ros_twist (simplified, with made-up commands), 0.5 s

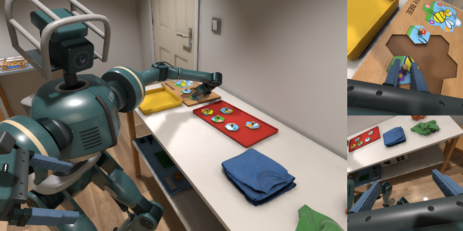R 302 -291 1080, 45 63 -63, 77 -63 -9, 110. L 157 740 795, -66 30 -69, 40 92 1, 23. Base. Camera 618 -479 1409, -39 77 -50, 90 44 -3

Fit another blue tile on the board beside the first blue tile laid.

right_twist: {linear: {x: 0.000, y: 0.000, z: 0.000}, angular: {x: 0.00, y: 0.00, z: 0.00}}
right_gripper: {position: 0.110}
left_twist: {linear: {x: 0.031, y: -0.011, z: 0.085}, angular: {x: -0.03, y: -0.03, z: -0.36}}
left_gripper: {position: 0.042}
cmd_vel: {linear: {x: 0.000, y: 0.000}, angular: {z: 0.000}}
